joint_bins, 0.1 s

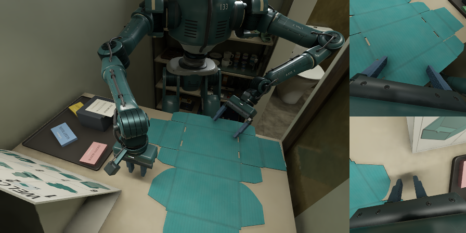R joints 75 26 -79 47 75 -87 40, 609 -271 32, -3 -5 -100, -34 -94 6, 30. L joints 79 50 -113 119 43 -26 33, 415 69 18, 34 -60 -72, -87 -49 0, 105. Torso joints 386. Base. Camera 913 -196 529, -74 8 -67, 7 100 4

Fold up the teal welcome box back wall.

128 120 127 116 126 131 121 69 128 127 128 128 128 128 128 244 128 128 128 128
